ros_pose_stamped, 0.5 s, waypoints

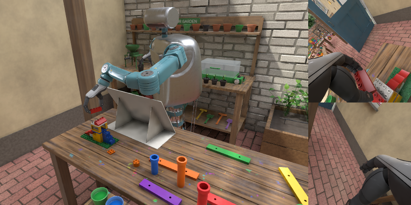R 98 -581 218, 0 -1 -100, 97 -26 0, 96, tips 15 -12 123, 21 106 124, 4 106 125. L 536 268 202, 0 0 -100, -88 -47 0, 57, tips 15 -11 125, 24 -83 125, 6 -83 125. Base. Camera 422 1293 654, -19 -90 -40, -98 21 -2
right_pose: {position: {x: 0.0982, y: -0.5807, z: 0.2175}, orientation: {x: 0.793, y: 0.609, z: -0.003, w: 0.003}}
right_gripper: {position: 0.0960}
right_thumb: {thumb_x: 0.0150, thumb_y: -0.0120, thumb_z: 0.1231}
right_index: {index_x: 0.0212, index_y: 0.1056, index_z: 0.1242}
right_middle: {middle_x: 0.0040, middle_y: 0.1063, middle_z: 0.1253}
left_pose: {position: {x: 0.5363, y: 0.2677, z: 0.2020}, orientation: {x: -0.858, y: 0.514, z: -0.002, w: 0.001}}
left_gripper: {position: 0.0570}
left_thumb: {thumb_x: 0.0150, thumb_y: -0.0113, thumb_z: 0.1245}
left_index: {index_x: 0.0236, index_y: -0.0832, index_z: 0.1253}
left_middle: {middle_x: 0.0061, middle_y: -0.0835, middle_z: 0.1250}
base: {forward: 0.0000, left: 0.0000, turn_left: 0.000}

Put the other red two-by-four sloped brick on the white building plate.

right_pose: {position: {x: 0.0979, y: -0.5813, z: 0.2174}, orientation: {x: 0.793, y: 0.609, z: 0.000, w: -0.001}}
left_pose: {position: {x: 0.5377, y: 0.2552, z: 0.1660}, orientation: {x: -0.920, y: 0.391, z: -0.002, w: 0.001}}
left_gripper: {position: 0.0433}
left_thumb: {thumb_x: 0.0188, thumb_y: -0.0521, thumb_z: 0.1133}
left_index: {index_x: 0.0219, index_y: -0.0605, index_z: 0.1214}
left_middle: {middle_x: 0.0056, middle_y: -0.0628, middle_z: 0.1200}
base: {forward: -0.0006, left: 0.0004, turn_left: 0.000}
